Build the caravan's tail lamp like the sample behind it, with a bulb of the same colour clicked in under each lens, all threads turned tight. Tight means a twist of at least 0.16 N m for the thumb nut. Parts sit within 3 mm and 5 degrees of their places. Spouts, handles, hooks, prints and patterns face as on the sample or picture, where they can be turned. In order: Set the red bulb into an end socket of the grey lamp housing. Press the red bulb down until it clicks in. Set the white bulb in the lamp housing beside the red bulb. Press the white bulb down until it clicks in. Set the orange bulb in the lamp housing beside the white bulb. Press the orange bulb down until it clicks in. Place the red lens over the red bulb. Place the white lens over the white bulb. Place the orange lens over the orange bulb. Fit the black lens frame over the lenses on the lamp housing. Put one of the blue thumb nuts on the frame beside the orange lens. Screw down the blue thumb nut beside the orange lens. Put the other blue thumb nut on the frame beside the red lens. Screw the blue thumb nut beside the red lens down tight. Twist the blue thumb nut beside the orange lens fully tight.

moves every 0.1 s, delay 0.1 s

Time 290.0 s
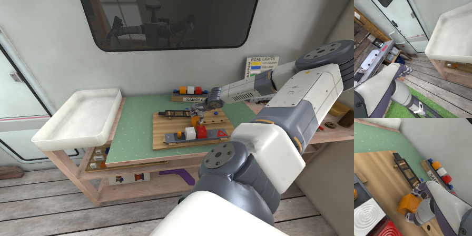C539 R529620401500600500457500590042t515517624i523574625m507574625r490540560l479540554e588525331 L378572304500600500585500448096t515512623i521394624m504394625r487393622l472396602e387553214 E441539

R491476491500504500500i500493499r500501498l500500498
R487474487500505500500
R481473482500506500500
R477473477500508500500r499501499l500501499
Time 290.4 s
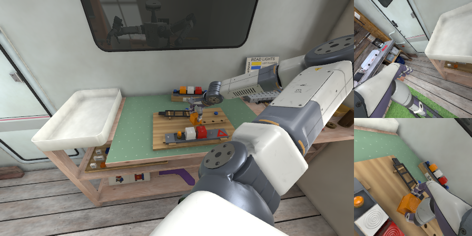C539 R526612397500600500461500592042t515518624i524574625m507575625r490541558l479540552e589522327 L378572304500600500585500448096t515512623i521394624m504394625r487393622l472396602e387553214 E441539

R472474471500510500500
R469477468500511500500
R467485466500511501500t501515498r500501499l500501499
R469497469499511501500
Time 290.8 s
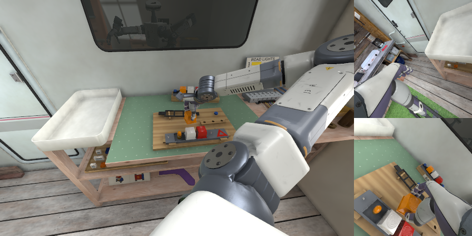C539 R518603389500600500471500596042t515518624i524574625m507575625r490542557l479541551e590521326 L378572304500600500585500448096t515512623i521394624m504394625r487393622l472396602e387553214 E441539

R474513475499509500500
R480529481499507500500
R487537487500504500500
R494536493
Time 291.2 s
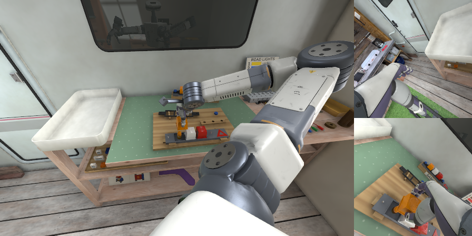C539 R506605377499600500485500599042t515518624i524574625m507575625r490543556l478542551e586527334 L378572304500600500585500448096t515512623i521394624m504394625r487393622l472396602e387553214 E441539

R498526497500501500500
R500518499
R500511500
R500505500
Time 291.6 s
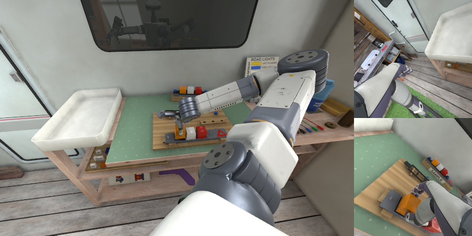C539 R504615375499600500487500599042t515518624i524574625m507575625r490543556l478542551e583532340 L378572304500600500585500448096t515512623i521394624m504394625r487393622l472396602e387553214 E441539

R500502500
hold
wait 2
R499500500
R498501500
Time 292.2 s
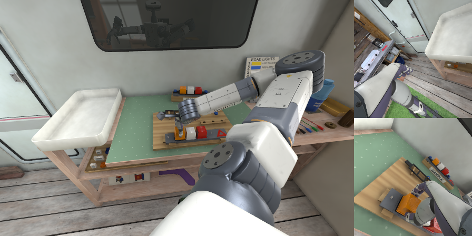C539 R504618375499600500487500599042t515518624i524574625m507575625r490543556l478542551e582532340 L378572304500600500585500448096t515512623i521394624m504394625r487393622l472396602e387553214 E441539

R498504499
R499506499
R501507500
R501507501
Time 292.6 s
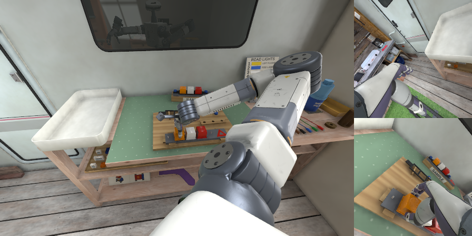C539 R504619375499600500487500599042t515518624i524574625m507575625r490543556l478542551e582533341 L378572304500600500585500448096t515512623i521394624m504394625r487393622l472396602e387553214 E441539

R500506500
hold
R499504500500500499500
Rt503515497m499493498
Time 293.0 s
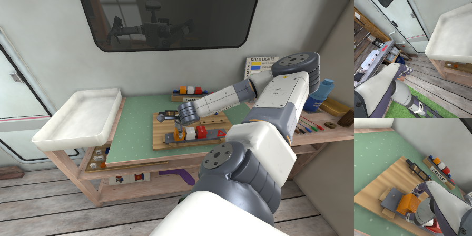C539 R504620375499600500487499599042t514518624i524574625m507575625r490543556l478542551e581534342 L378572304500600500585500448096t515512623i521394624m504394625r487393622l472396602e387553214 E441539

hold
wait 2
R499502500
R499500500
R499496500
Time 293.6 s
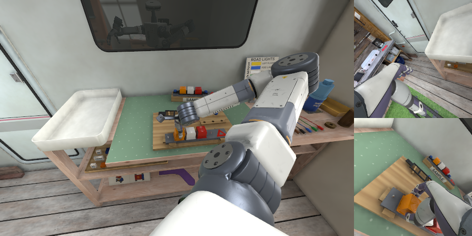C539 R504620375500600501487499599042t514518624i524574625m506575625r490543556l478542551e581534342 L378572304500600500585500448096t515512623i521394624m504394625r487393622l472396602e387553214 E441539

R500493500
R500492500
R500493500
hold
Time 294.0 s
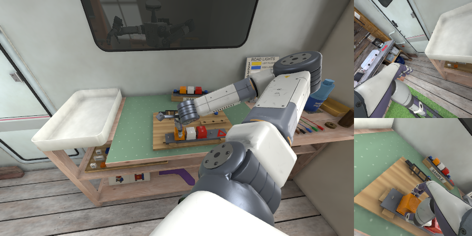C539 R504618375500600500487500599042t515518624i524574625m506574625r490543556l478542551e582533341 L378572304500600500585500448096t515512623i521394624m504394625r487393622l472396602e387553214 E441539

R500498500
hold
hold
hold
R500500500501500499500
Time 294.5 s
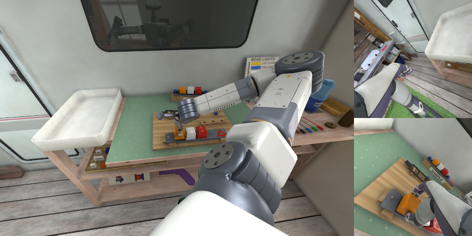C539 R504617375500600500487500599042t515518624i524574625m506574625r490543556l478542551e582532341 L378572304500600500585500448096t515512623i521394624m504394625r487393622l472396602e387553214 E441539

R499501500501499498500
R499502499501499497500
R500504500501499498500
R500506500
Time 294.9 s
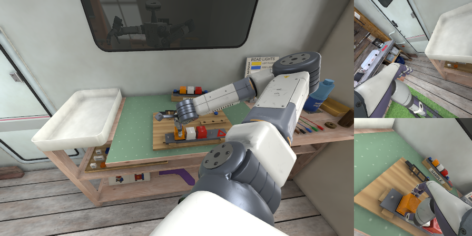C539 R504617375503600502486499599042t515518624i524574625m506574625r490543556l478542551e581533342 L378572304500600500585500448096t515512623i521394624m504394625r487393622l472396602e387553214 E441539

R500508500
R500508500
R500507500
R500504500
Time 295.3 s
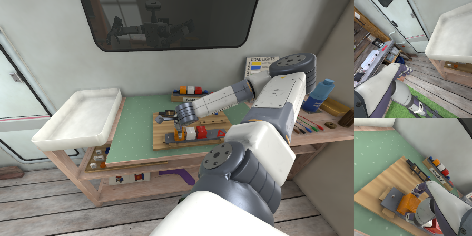C539 R504620375503600502486498599042t515518624i524574625m506574625r490543556l478542551e580534343 L378572304500600500585500448096t515512623i521394624m504394625r487393622l472396602e387553214 E441539

R500502500
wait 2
Rt500511499i499494499m500495499
R500500500t500504500i500498500m500498500
Rt500499500i500501500m500501500
Rt500497500i500503500m500503500
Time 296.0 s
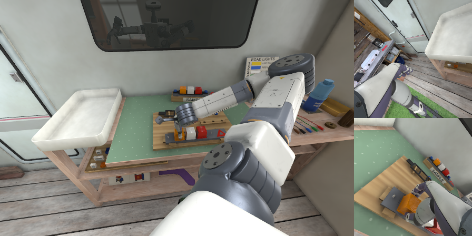C539 R504621375503600502486498599042t515517624i524575625m506575625r490543556l478542551e580535343 L378572304500600500585500448096t515512623i521394624m504394625r487393622l472396602e387553214 E441539

R500498500t500495500i500505500m500505500
R500495500t500483500i500517500m500517500r500500503l500499504
R500488501t500483500i500517500m500518500r500499504l500499503
R500483502t500488500m500513500r500498507l501498505
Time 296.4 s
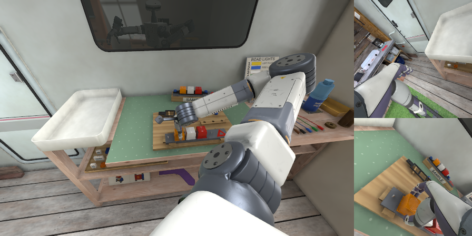C539 R504620375503600502486498599067t515505625i524587626m506587626r490542558l478541553e580534343 L378572304500600500585500448096t515512623i521394624m504394625r487393622l472396602e387553214 E441539

R500478505t500496500l500500503
R500474511500501500500m500501500r500501503l500500503e507497492
R500475522500502500500i500501500r500500502l500500502
R500480532500504500500r500500502
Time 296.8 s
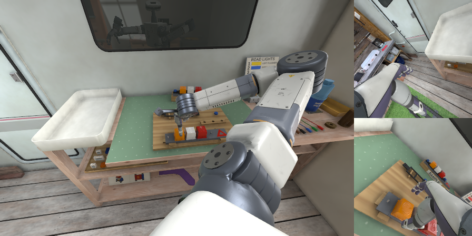C539 R504611378503600502487498599082t515498624i524595625m506595626r490541563l478540557e582532340 L378572304500600500585500448096t515512623i521394624m504394625r487393622l472396602e387553214 E441539

R500491544500505501500l500500501
R500503551499505501500r500499501l501500501
R500515556499505501500
R500520558500505501500
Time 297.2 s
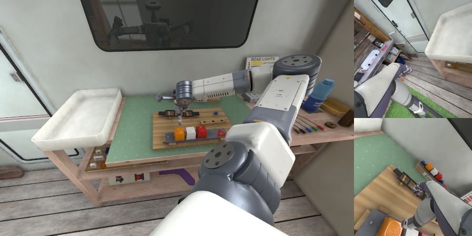C539 R504608392502600501492499600082t515498624i524595625m506595626r490541565l478540558e581534342 L378571304500600500585500448096t515512623i521394624m504394625r487393622l472396602e387553214 E441539

R500523556500505501500l500499501
R500522553500505501500
R500519544500504501500
R500515534501504501500
